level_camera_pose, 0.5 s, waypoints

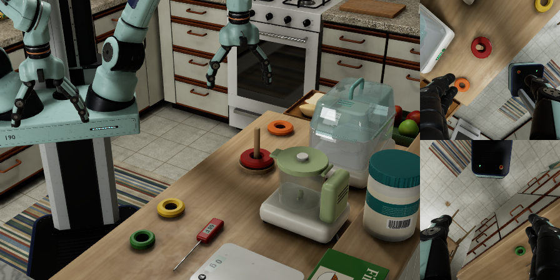R -448 699 1385, 0 100 0, 98 0 18, 152, tips 0 -92 177, 15 90 178, -15 90 178. L 67 685 1569, 0 100 0, -98 0 -18, 145, tips 0 85 177, 15 -83 178, -15 -83 178. Camera 939, -1 49 87, 100 3 0
R388675596500600500598500518152t500500500i500500500m500500500 L517671642500600500402500482145t500500500i500500500m500500500

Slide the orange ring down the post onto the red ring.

L532692658500600500402500482114t500485500i500518500m500518500
